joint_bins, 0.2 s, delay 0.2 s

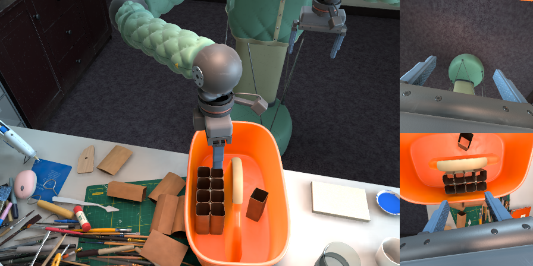R joints 93 21 -77 67 85 -99 116, 982 -82 257, 7 3 -100, 95 31 7, 68. L joints 104 47 -83 126 107 -98 81, 579 134 287, 0 0 -100, 0 -100 0, 110. Torso joints 526. Camera 1423 -27 797, -66 -13 -74, -20 98 0

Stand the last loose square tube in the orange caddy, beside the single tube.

117 142 144 127 143 134 123 157 128 128 128 128 128 128 128 255 128
